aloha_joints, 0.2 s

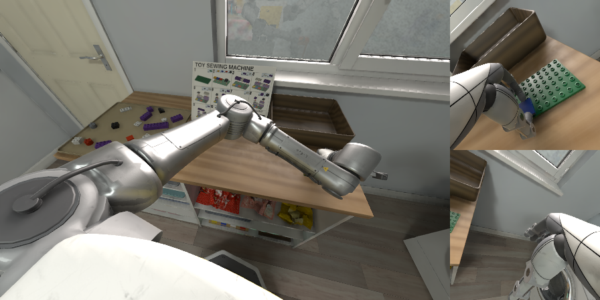R joints 37 124 -38 118 -84 48 -140, 463 -471 248, 0 0 -100, 97 -26 0, 104, tips 9 -10 133, 25 112 135, 7 113 135, -11 113 131. L joints 82 9 -87 94 45 -92 114, 585 -180 25, 0 0 -100, -99 -14 0, 13, tips 16 -30 122, 18 -70 123, 7 -48 68, -11 -46 60. Torso joints 636. Base. Head 24 48. Camera 126 29 533, 61 27 -74, 41 -91 0
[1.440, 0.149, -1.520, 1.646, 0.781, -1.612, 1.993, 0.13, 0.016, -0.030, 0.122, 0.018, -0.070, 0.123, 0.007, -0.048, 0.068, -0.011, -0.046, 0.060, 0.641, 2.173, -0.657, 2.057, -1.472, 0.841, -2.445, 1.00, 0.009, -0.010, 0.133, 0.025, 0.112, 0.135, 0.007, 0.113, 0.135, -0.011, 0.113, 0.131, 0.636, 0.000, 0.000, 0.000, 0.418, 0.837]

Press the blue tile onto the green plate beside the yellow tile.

[1.444, 0.139, -1.533, 1.628, 0.793, -1.615, 2.025, 0.00, 0.016, -0.038, 0.120, 0.019, -0.063, 0.121, 0.007, -0.048, 0.068, -0.011, -0.046, 0.060, 0.640, 2.172, -0.657, 2.058, -1.474, 0.840, -2.442, 1.00, 0.009, -0.010, 0.133, 0.025, 0.112, 0.135, 0.007, 0.113, 0.135, -0.011, 0.113, 0.131, 0.637, 0.000, 0.000, 0.000, 0.418, 0.837]
